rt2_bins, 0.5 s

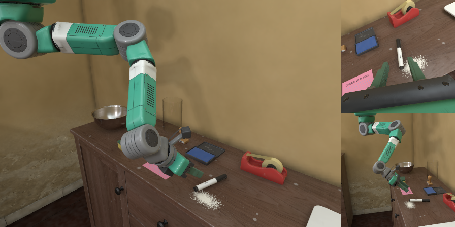R 540 222 94, 18 73 -66, 97 -25 -1, 46. Base. Camera 865 -225 497, -63 68 -37, 73 68 0

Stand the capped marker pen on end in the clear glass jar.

0 129 135 110 130 127 122 147 128 128 128
